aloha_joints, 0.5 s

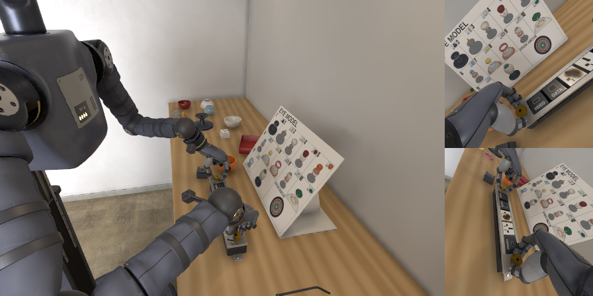R joints 30 38 -48 102 57 -60 -19, 479 -107 63, 0 -1 -100, 48 88 -1, 20, tips 17 29 124, 23 63 124, 6 64 125, -10 40 58, -22 41 53. L joints 5 31 -33 122 4 -79 46, 440 174 61, 0 -1 -100, -100 -6 0, 20, tips 15 -30 124, 24 -65 125, 6 -64 125, -10 -41 58, -21 -40 52. Torso joints 775. Base. Camera 415 -594 610, 5 87 -49, 100 -6 -1
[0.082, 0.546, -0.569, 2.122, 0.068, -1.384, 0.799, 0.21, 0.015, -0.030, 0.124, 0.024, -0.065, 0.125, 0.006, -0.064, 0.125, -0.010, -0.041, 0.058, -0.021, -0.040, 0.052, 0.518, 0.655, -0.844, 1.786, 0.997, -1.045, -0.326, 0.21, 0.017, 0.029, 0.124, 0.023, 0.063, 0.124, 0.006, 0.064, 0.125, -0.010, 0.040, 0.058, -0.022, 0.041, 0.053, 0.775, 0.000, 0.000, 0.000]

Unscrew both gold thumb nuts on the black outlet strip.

[0.124, 0.172, -0.556, 1.968, -0.454, -1.874, 1.295, 0.06, 0.016, -0.036, 0.122, 0.023, -0.062, 0.124, 0.006, -0.061, 0.123, -0.010, -0.042, 0.056, -0.021, -0.041, 0.052, 0.754, 0.539, -0.952, 1.427, 1.504, -1.386, -1.318, 0.05, 0.015, 0.035, 0.123, 0.023, 0.060, 0.124, 0.006, 0.061, 0.124, -0.010, 0.041, 0.057, -0.022, 0.042, 0.051, 0.775, 0.000, 0.000, 0.000]
